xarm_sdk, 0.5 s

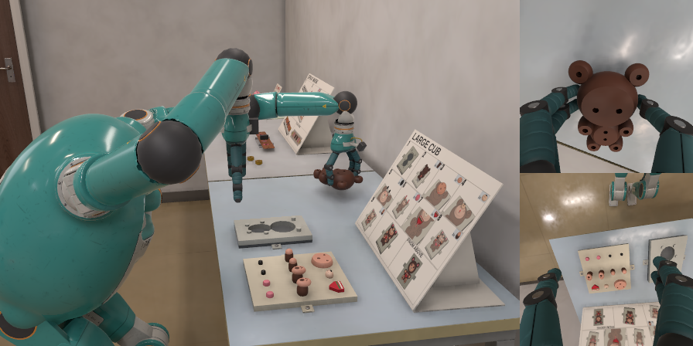R 372 -200 239, 0 0 -100, 0 100 0, 126, tips 0 -75 146, 12 74 147, -12 74 147. L 698 293 64, 0 2 -100, -83 -56 -1, 75, tips 0 49 145, 12 -43 146, -12 -43 146. Base. Camera 371 -1196 596, 4 95 -32, 100 -5 -2
right.set_servo_cartesian([371.6, -199.6, 239.0, 179.9, 0.0, 179.8])
right.set_gripper_position(850)
right.move_thumb(0.0, -74.9, 145.6)
right.move_index(11.5, 73.6, 146.7)
right.move_middle(-11.5, 73.6, 146.7)
left.set_servo_cartesian([697.8, 293.2, 64.1, -179.5, 0.9, -56.2])
left.set_gripper_position(504)
left.move_thumb(0.0, 48.8, 145.5)
left.move_index(11.5, -43.3, 146.4)
left.move_middle(-11.5, -43.0, 146.4)
base.move(0.0, 0.0, 0.0)

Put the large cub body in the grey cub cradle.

right.set_servo_cartesian([371.3, -199.7, 239.0, 179.9, 0.0, 179.8])
left.set_servo_cartesian([646.1, 229.2, 96.0, -179.4, 0.4, -40.4])
left.set_gripper_position(404)
left.move_thumb(0.0, 29.2, 144.0)
left.move_index(11.5, -26.8, 145.0)
left.move_middle(-11.5, -26.5, 144.4)
base.move(-0.1, -0.2, 0.0)
